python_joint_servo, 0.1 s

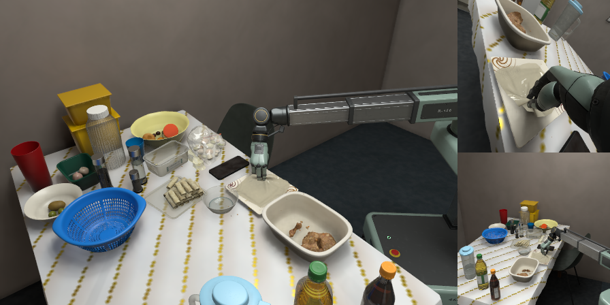R joints -3 86 199 199 37 -83 -87, 839 150 781, 0 0 -100, 7 100 0, 0, tips 15 39 125, 24 51 125, 6 49 126, -10 43 56. Torso joints 524. Camera 822 1217 1614, 11 -82 -56, -99 -10 -5
arm.servo_j([-0.048, 1.507, 0.199, 0.199, 0.649, -1.445, -1.515])
arm.gripper.move(0.000)
arm.move_thumb(0.015, 0.039, 0.125)
arm.move_index(0.024, 0.051, 0.125)
arm.move_middle(0.006, 0.049, 0.126)
arm.move_ring(-0.010, 0.043, 0.056)
torso.move(0.524)

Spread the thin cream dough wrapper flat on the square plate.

arm.servo_j([-0.043, 1.499, 0.199, 0.199, 0.647, -1.441, -1.523])
arm.move_thumb(0.017, 0.055, 0.120)
arm.move_index(0.022, 0.046, 0.123)
arm.move_middle(0.005, 0.041, 0.122)
arm.move_ring(-0.010, 0.042, 0.056)
